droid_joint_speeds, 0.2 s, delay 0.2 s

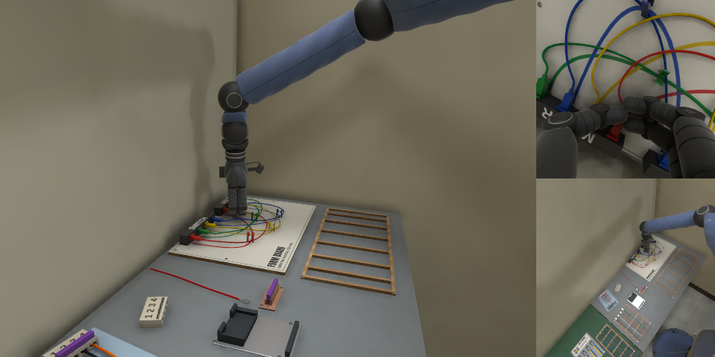R joints 81 61 -114 70 -60 -1 -3, 729 -752 24, -1 -14 -99, -24 96 -13, 0, tips 0 -9 158, 15 5 159, -15 7 160. Torso joints 862. Base. Camera 538 330 446, 9 -96 -27, -99 -10 4

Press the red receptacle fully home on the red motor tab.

[-0.02, -0.05, 0.01, -0.09, 0.00, 0.04, -0.03, 1.00, 0.000, 0.000, 0.000, 0.000, 0.000, 0.000, 0.000, 0.000, 0.000, 0.000, 0.000, 0.000, 0.00]
